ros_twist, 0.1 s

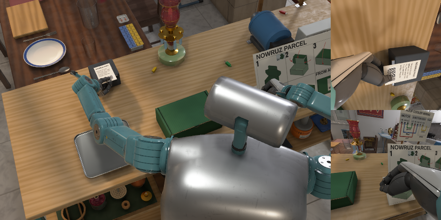R 514 -89 183, 1 57 -82, 100 -1 0, 0, tips 15 41 124, 21 51 126, 4 49 125. L 612 571 76, 94 -29 -19, 18 -6 98, 0, tips 15 -41 124, 21 -51 125, 4 -51 125. Base. Camera -532 58 1367, 61 14 -78, 17 -98 -4

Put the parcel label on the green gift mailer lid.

right_twist: {linear: {x: 0.000, y: 0.000, z: 0.000}, angular: {x: 0.00, y: 0.00, z: 0.00}}
right_gripper: {position: 0.000}
right_thumb: {thumb_x: 0.000, thumb_y: 0.000, thumb_z: 0.000}
right_index: {index_x: 0.000, index_y: 0.000, index_z: 0.000}
right_middle: {middle_x: 0.000, middle_y: 0.000, middle_z: 0.000}
left_twist: {linear: {x: -0.023, y: -0.008, z: 0.093}, angular: {x: 0.00, y: 0.00, z: 0.00}}
left_gripper: {position: 0.000}
left_thumb: {thumb_x: 0.000, thumb_y: 0.000, thumb_z: 0.000}
left_index: {index_x: 0.000, index_y: 0.000, index_z: 0.000}
left_middle: {middle_x: 0.000, middle_y: 0.000, middle_z: 0.000}
cmd_vel: {linear: {x: 0.000, y: 0.000}, angular: {z: 0.00}}
